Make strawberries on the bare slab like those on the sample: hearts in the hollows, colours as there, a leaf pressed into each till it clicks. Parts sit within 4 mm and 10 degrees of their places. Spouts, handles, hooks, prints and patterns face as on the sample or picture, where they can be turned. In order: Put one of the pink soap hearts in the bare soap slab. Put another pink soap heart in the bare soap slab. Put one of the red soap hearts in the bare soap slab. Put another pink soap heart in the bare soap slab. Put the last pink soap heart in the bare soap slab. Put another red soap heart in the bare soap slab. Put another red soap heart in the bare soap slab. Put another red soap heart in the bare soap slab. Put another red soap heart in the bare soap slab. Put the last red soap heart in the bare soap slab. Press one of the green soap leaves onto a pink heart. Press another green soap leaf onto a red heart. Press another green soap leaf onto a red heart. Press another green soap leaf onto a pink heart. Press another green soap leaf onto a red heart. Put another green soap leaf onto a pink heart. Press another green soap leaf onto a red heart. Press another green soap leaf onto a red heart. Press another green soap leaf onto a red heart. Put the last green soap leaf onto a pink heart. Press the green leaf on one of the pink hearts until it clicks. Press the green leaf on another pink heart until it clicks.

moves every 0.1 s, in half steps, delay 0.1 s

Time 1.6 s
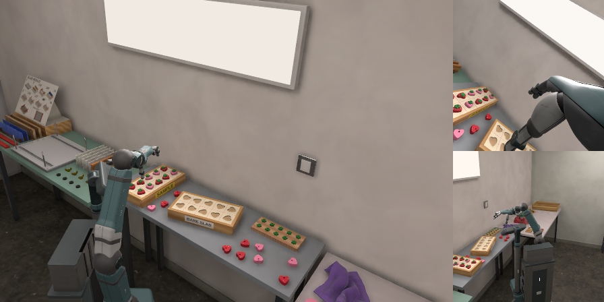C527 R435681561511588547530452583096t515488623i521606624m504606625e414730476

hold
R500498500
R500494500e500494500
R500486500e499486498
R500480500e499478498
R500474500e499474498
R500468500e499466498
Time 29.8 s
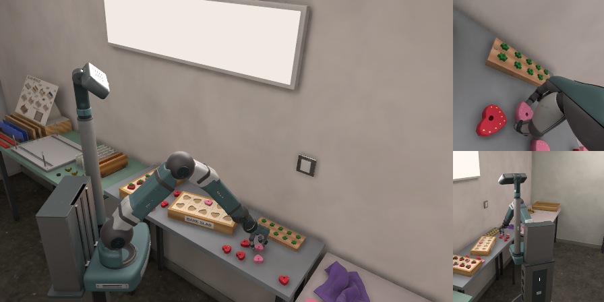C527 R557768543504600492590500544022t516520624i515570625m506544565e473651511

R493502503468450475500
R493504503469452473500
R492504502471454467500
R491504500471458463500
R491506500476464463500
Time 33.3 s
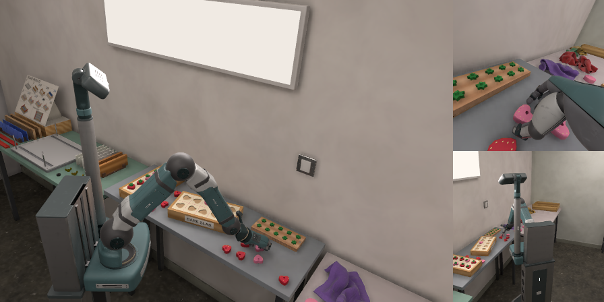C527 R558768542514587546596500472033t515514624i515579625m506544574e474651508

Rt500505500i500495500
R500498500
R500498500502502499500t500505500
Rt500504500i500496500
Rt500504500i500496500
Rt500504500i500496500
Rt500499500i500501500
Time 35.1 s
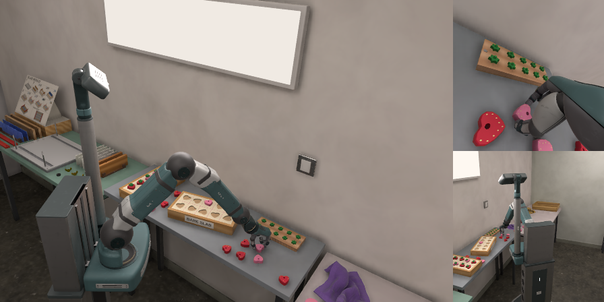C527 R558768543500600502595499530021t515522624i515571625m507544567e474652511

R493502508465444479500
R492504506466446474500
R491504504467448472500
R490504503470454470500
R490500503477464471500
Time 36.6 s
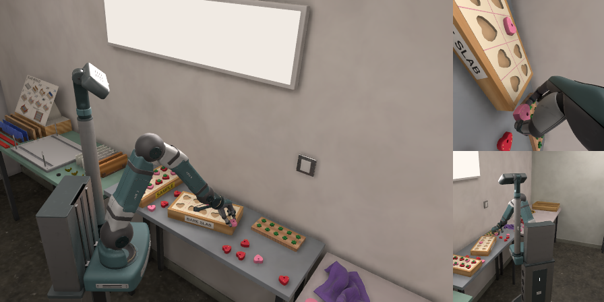C527 R526751563546587481537500593021t515521624i515571625m507544564e447636512

R385496575502474504500
R385494575503472505500
R385496575501472506500
R387496574501472506500
R391500570502474504500
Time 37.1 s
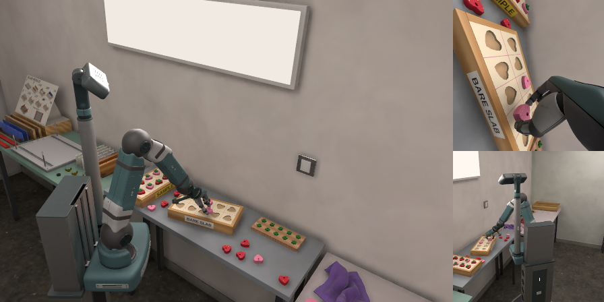C527 R497750582546588493514500599021t515521624i515571625m507544564e436633513

R401506563502476504500
R430516544502484504500
R461522525501492502500
R481518511501496502500
hold
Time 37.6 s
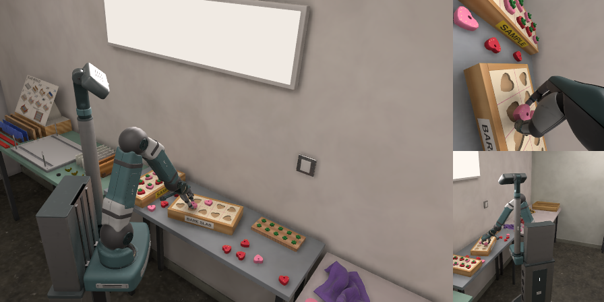C527 R477753595545589502496500600021t515521624i515571625m507544564e432634518

hold
hold
R499502503
R497506504499502503500
R498510501
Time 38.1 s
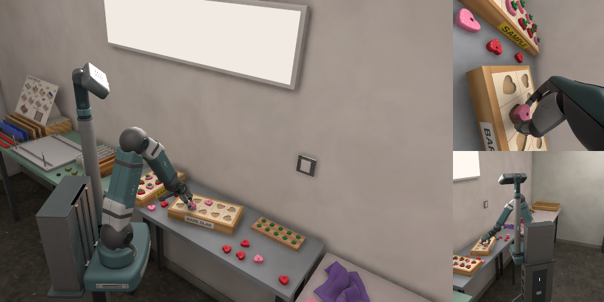C527 R476754595544590502496500600021t515521624i515571625m507544564e433634519

R500512500
R500510500
R500508500
hold
hold
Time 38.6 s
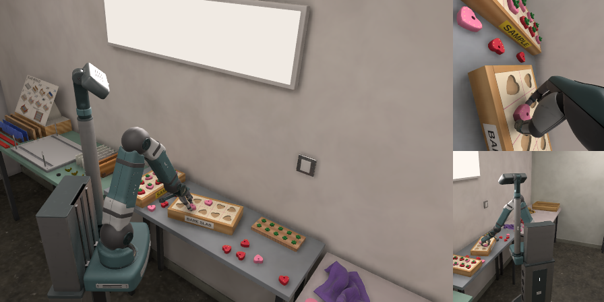C527 R476756596543590501497500600021t515521624i515571625m507544564e434635521

hold
Rt500503500i501497500
R500498500t500501500i500499500
Rt500498500i500502500
R498494501t500496500i500504500
R491478504501498502500t500494500i500507500m500500502
R477464511500498504500m500500506
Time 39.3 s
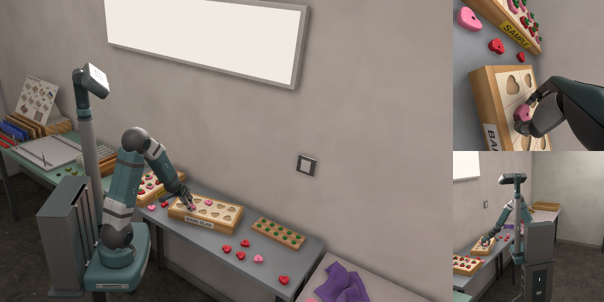C527 R476756596543590501497500600024t515519624i515573625m507544564e434635521

R445468529500494509500
R415482545500490513500m500500506
R399496553499490516500m500500504
R395504555499490516500m500500503
R395516555499490516500m500500502
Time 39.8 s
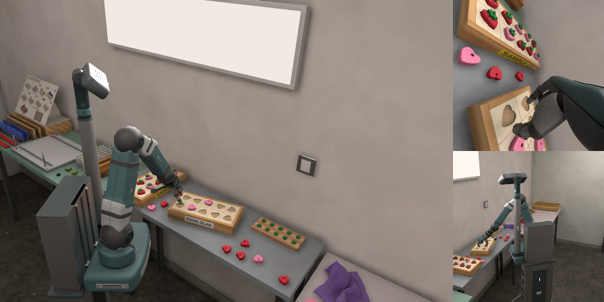C527 R463750603536593503492500600032t515515624i515579625m507544571e428633519

R401534552498492514500
R427558537499494512500
R456576519
R479568508
R492548502501500502500
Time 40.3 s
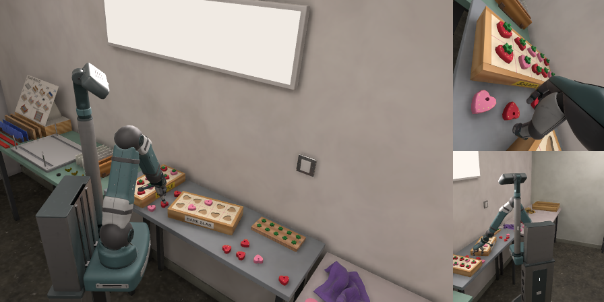C527 R440761614525597504485500599032t515515624i515579625m507544574e425639532

R496524500
hold
hold
hold
Rt500505500i500495500
R501498497
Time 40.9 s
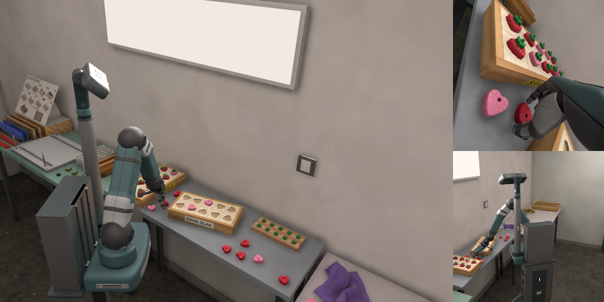C527 R438768615524597504485500599032t515515624i515579625m507544574e426642537

Rt500505500i500495500
Rt500504500i500495500
Rt500504500i500495500
hold
Rt500501500i500499500
R500500500499502503500t501504499i501495499m500500499
R503502501499514512500t501506499i501494499m500500497
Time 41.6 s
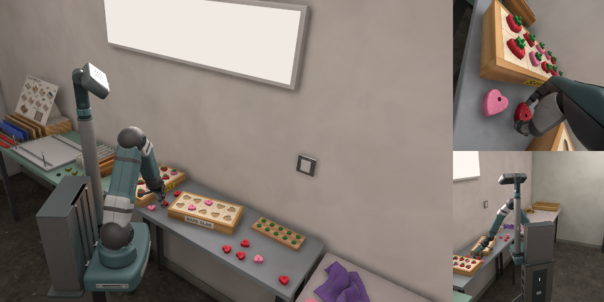C527 R439767614524597504485500599023t515520624i515572625m507544574e426642537

R504504503499528521500t501507499i501493499
R505502502500540529500m500500497
R506502499503548534500m500500497
R506502499506550535500m500500497
R506504499507550534500m500500497
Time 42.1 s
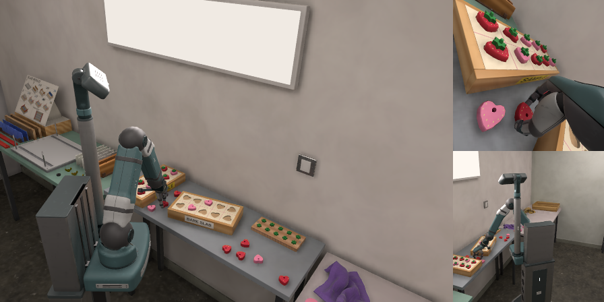C527 R439768615505600500512499599021t515521624i515571625m507544570e427642537

R506504499510550535500
R507504497514550533500m500500497
R506504495520548533500
R505504493523546533500
R505504493527544534500
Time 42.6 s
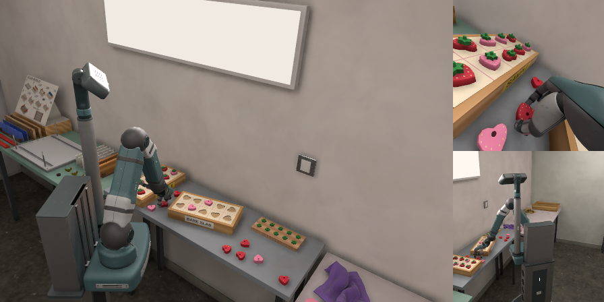C527 R439768615479597513551500586021t515521624i515571625m507544566e429643538

R505506493531540532500
R503506492531534527500
R501500493526526523500
R503474496518514514500
R505442497507506505500
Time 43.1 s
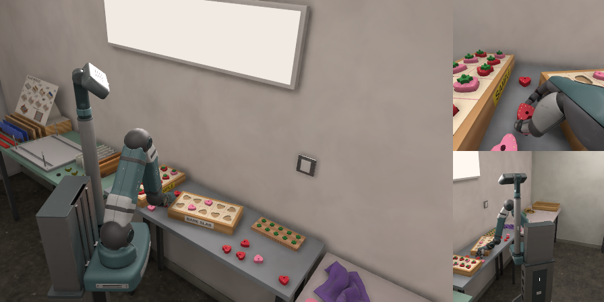C527 R439769615464581546579500562021t516521624i515571625m507544565e431645542

R524420486500506500500
R548414475496510497500
R576434459494516496500
R596460450494522496500
R608480444494524496500
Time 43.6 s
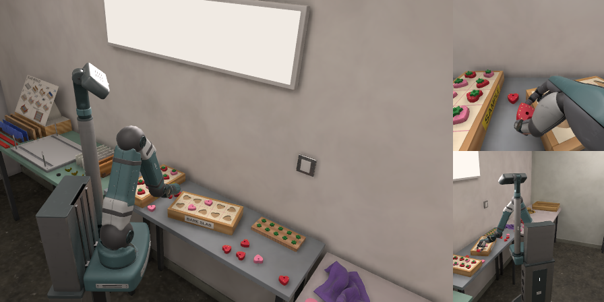C527 R449750610467578553585500552021t516521624i515571625m507544565e429635523

R612490442494526496500
R614496441494526496500
R614500441494526496500
R607508446494524496500
R594518451495520498500
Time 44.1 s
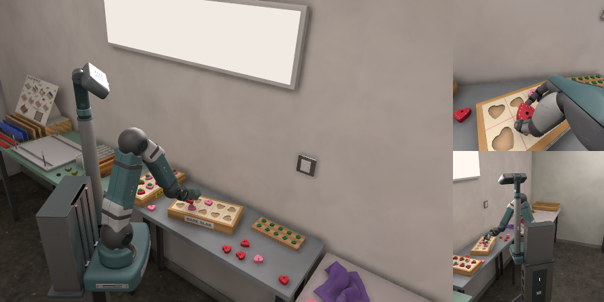C527 R477747595482582555595500532021t516521624i515571625m507544565e434633514

R562526468496514497500
R530530484497506499500
R510522493
hold
hold
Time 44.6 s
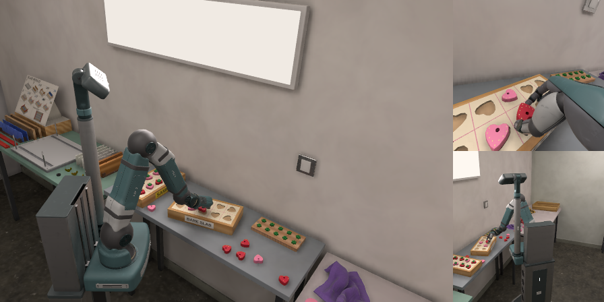C527 R491753589488583554598500522021t516521624i515571625m507544565e440635517

hold
R501506497
R503510496497498499500
R501512497
R500512500
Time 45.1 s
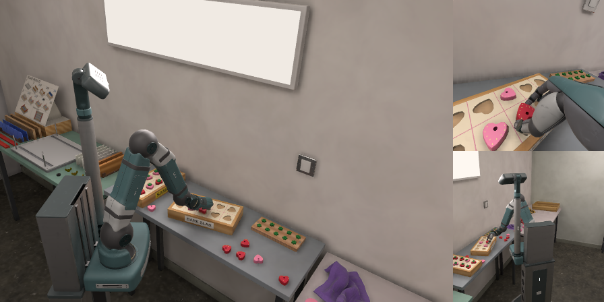C527 R491754588488584553598500522021t516521624i515571625m507544565e441636518

R500510500
R500506500
R500504500
hold
hold
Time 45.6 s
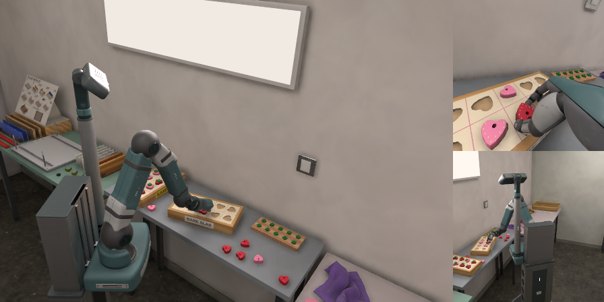C527 R491756588488584553597500522021t516521624i515571625m507544565e442637519

Rt500503500i500497500
R502500499t499500500i500499500
Rt500498500i500502500
R499494498t500496500i500504500
R494468501500498500500t500493500i500508500m500500502
R482444504497494499500m500500505
R442450517490478498500t500497500i500504500m500500506
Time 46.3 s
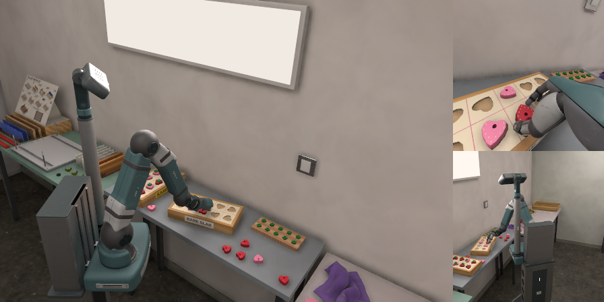C527 R491755588488584553597500523025t516519624i515574626m507544565e440635517

R397472531484462494500m500500506
R375496540483452493500m500500504
R369510541483450493500m500500503
R365518542485448492500
R363522543487448491500
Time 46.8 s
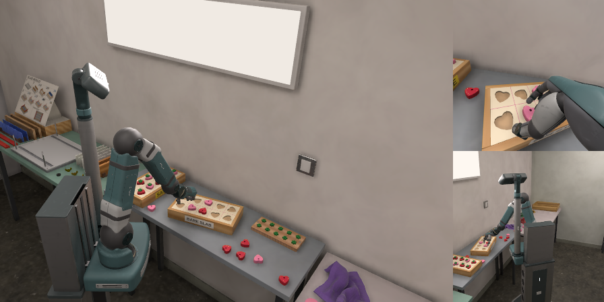C527 R470748594479590538587499549032t516514624i515579626m507543573e429631512

R361526542489448492500
R364534541491450491500
R383552534494458492500
R410568525495468494500
R447566514498482496500
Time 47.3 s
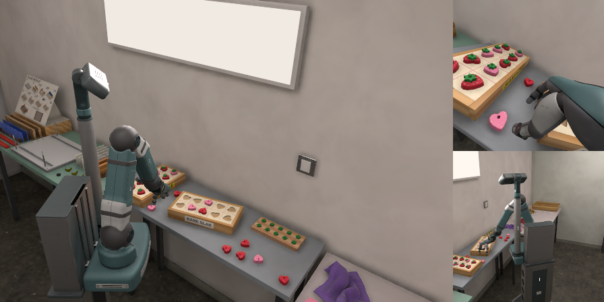C527 R436755603475595517557500582032t516514624i515579626m507543574e425634522

R476552505
R491528500
R496510500
hold
R500500500500500500500
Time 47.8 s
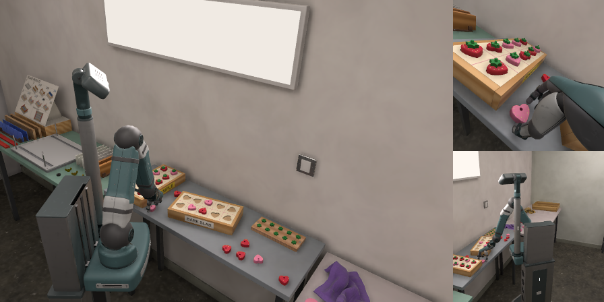C527 R427768605476596513547500588032t516514624i515579626m507543574e424639533

R500500500t500505500i500495500
hold
R498498501i500494500
Rt499504500i500494500
Rt499504500i500494500
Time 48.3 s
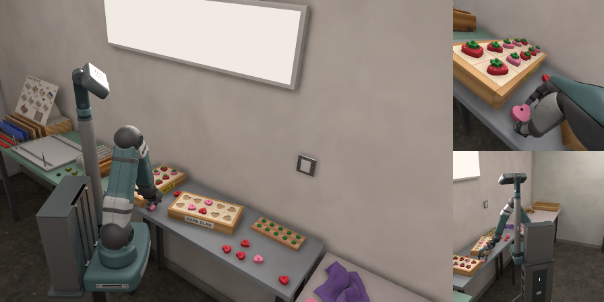C527 R427768605476596513547500588026t516519624i515575626m507543574e424639533

Ri500494500
Rt500502499i500497499
Rt501506499i501494498m500500498
R499502498501502502500i501494498m500500497
R501504497507514510500t501508499i501493499
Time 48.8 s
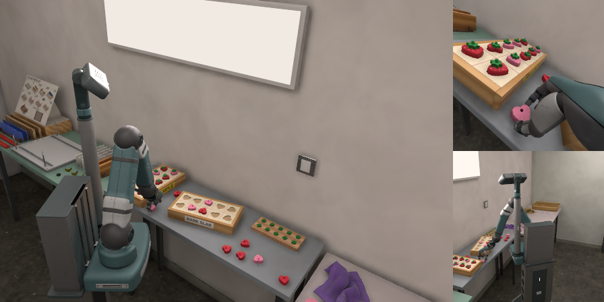C527 R427768605475596513547500588022t515520624i515570625m507543573e424639533

R504504494511526519500m500500497
R504504494516530524500m500500497
R504500494517528523500i500493499m500500497
R505478496511518515500
R512452497504510505500m500500497
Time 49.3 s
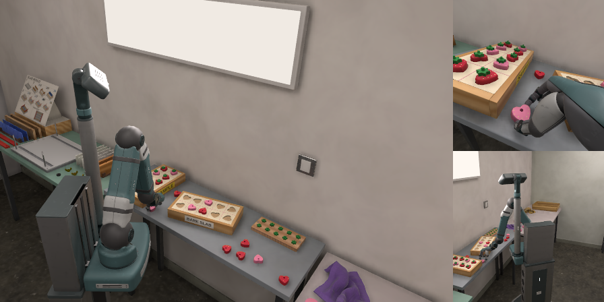C527 R427768605465589529564500577021t515521624i516570626m507544569e425640535

R542432495500510500500
R577428494499518498500
R601442494497524499500m500501498
R616460491496526497500
R623476492496526497500
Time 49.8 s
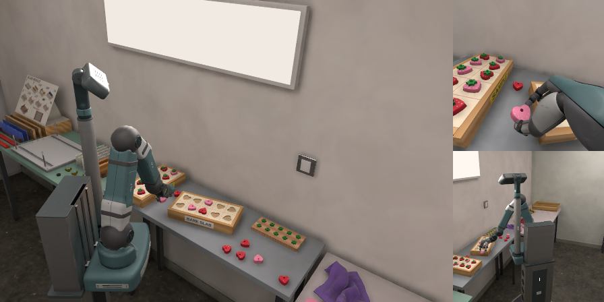C527 R441753604468588535574500567022t515521624i515570626m507544566e426633519

R626484491498526496500
R630488489498526496500
R630490489499526498500
R630490489497524499500
R630490489496522497500
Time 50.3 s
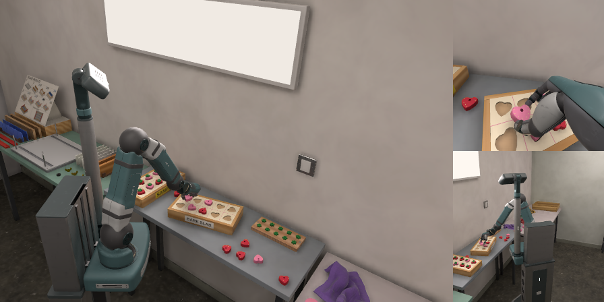C527 R476747602479589540589500546022t515521624i515570626m507545565e433634517

R630490489498522496500
R629494487499520498500
R618510488499518498500
R599526490499514498500
R563536492499508498500
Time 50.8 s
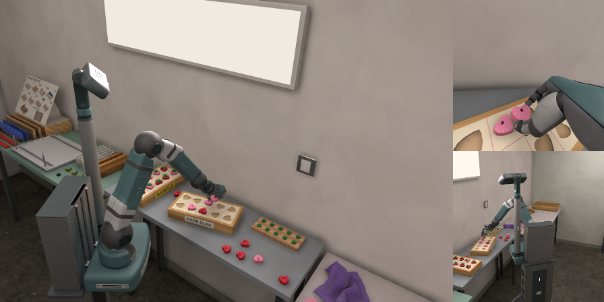C527 R505746600486590541595500531022t515521624i515570626m507545565e444638521

R529534495
R509522496
hold
hold
hold
